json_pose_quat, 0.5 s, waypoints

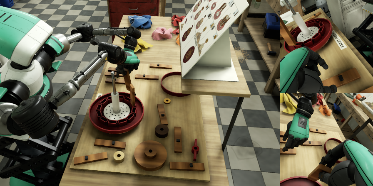R 503 86 212, -7 17 -98, 57 82 10, 7, tips 15 33 125, 25 54 126, 6 56 125, -10 43 56, -22 42 51. L 432 253 76, -29 -4 -96, 1 100 -4, 25, tips 16 -19 125, 15 -75 126, 7 -44 74, -10 -40 66, -22 -39 60. Base. Camera 652 -749 826, -8 75 -66, 99 10 -1
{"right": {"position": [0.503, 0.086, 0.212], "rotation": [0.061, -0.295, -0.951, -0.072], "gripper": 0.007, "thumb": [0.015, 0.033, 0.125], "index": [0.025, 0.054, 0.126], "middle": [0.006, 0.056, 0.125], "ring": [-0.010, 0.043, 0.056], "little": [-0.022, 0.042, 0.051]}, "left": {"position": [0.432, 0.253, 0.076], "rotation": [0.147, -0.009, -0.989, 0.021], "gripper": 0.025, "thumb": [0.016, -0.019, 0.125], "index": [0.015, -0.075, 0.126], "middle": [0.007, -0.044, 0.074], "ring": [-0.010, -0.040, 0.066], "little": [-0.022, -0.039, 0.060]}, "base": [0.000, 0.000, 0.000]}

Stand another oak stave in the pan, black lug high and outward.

{"right": {"position": [0.507, 0.064, 0.198], "rotation": [0.105, -0.275, -0.955, -0.029], "gripper": 0.000, "thumb": [0.017, 0.050, 0.119], "index": [0.022, 0.045, 0.122], "middle": [0.006, 0.049, 0.121]}, "left": {"position": [0.422, 0.250, 0.050], "rotation": [0.117, -0.028, -0.993, -0.004], "thumb": [0.015, -0.019, 0.125], "little": [-0.021, -0.039, 0.059]}}
